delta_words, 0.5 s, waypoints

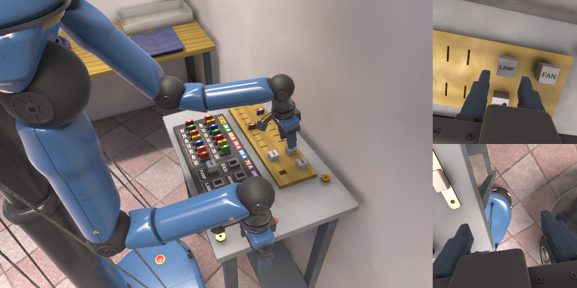R 46 740 390, 0 100 0, 34 0 -94, 94. L 189 721 765, 19 98 7, 34 0 -94, 40. Base. Camera 806, -5 69 73, 100 7 0

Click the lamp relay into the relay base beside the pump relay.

R right 0 L right 12 down 17 away 2 tipaway 0 B500500500
